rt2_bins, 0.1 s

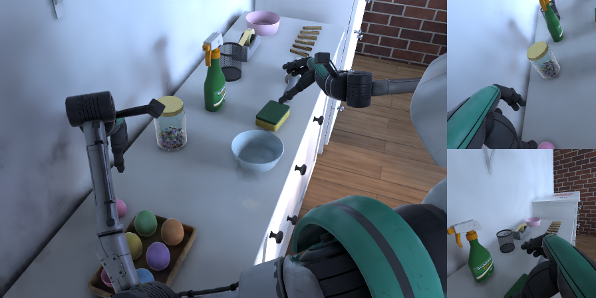R 643 -36 956, 57 52 -64, 79 -56 25, 96, tips 15 -8 124, 21 103 125, 4 102 125, -12 102 122, -28 102 103. L 566 404 941, 1 0 -100, -97 23 -1, 61, tips 15 -9 124, 23 -86 126, 6 -85 125, -10 -41 66, -21 -40 59. Camera -112 463 1529, 68 -30 -67, -40 -92 0

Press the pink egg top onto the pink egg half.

0 124 114 132 124 126 123 2 128 128 128 128 128 128 128 128 128 128 128 128 128 128 128 123 135 116 128 128 127 91 128 128 128 128 128 128 128 128 128 128 128 128 128 128 128
